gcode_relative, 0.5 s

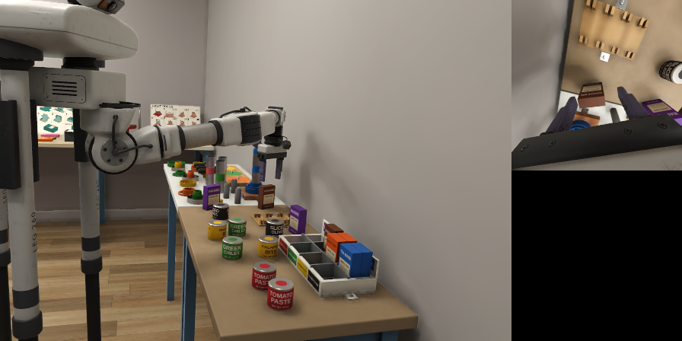R 610 561 129, -1 0 -100, -67 -75 1, 73. Base. Camera 621 -958 452, -4 98 -20, 100 6 6

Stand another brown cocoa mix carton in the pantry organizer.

G91 G1 X-14.3 Y31.5 Z-0.2 A-0.1 B0.2 C-4.1 S73.3
